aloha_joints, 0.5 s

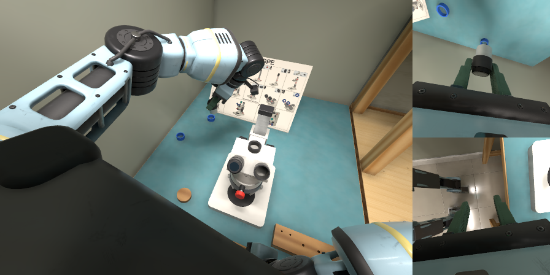R joints 107 8 -130 131 -142 45 -139, 225 25 103, 4 41 -91, 97 22 14, 46. L joints 110 20 -113 54 83 -94 -44, 611 315 229, -6 50 -87, -98 -20 -5, 34. Torso joints 485. Base. Head 31 47. Camera 123 42 648, 58 36 -73, 52 -85 0
[1.913, 0.354, -1.975, 0.950, 1.449, -1.644, -0.775, 0.31, 1.865, 0.145, -2.269, 2.292, -2.478, 0.783, -2.434, 0.42, 0.485, 0.000, 0.000, 0.000, 0.548, 0.820]

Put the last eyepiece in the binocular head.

[1.909, 0.347, -1.975, 0.932, 1.450, -1.643, -0.786, 0.24, 1.866, 0.144, -2.270, 2.287, -2.474, 0.778, -2.437, 0.42, 0.485, -0.049, -0.037, 0.165, 0.547, 0.820]
